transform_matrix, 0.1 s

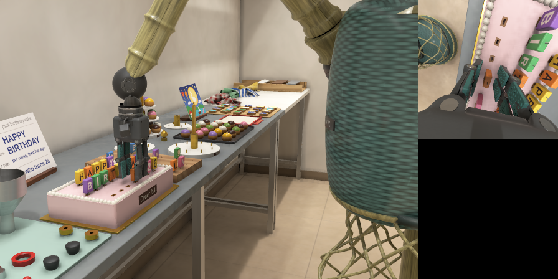R 684 -119 101, 1 0 -100, 92 -40 1, 34. Base. Camera 542 973 447, -5 -97 -23, -100 6 0
matrix: 0.400 0.916 0.006 0.684 0.916 -0.400 -0.002 -0.119 0.001 0.006 -1.000 0.101; gripper: 0.034
base: 0.000 0.000 0.000

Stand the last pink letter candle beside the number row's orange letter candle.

matrix: 0.408 0.913 0.006 0.680 0.913 -0.408 -0.001 -0.128 0.001 0.006 -1.000 0.125
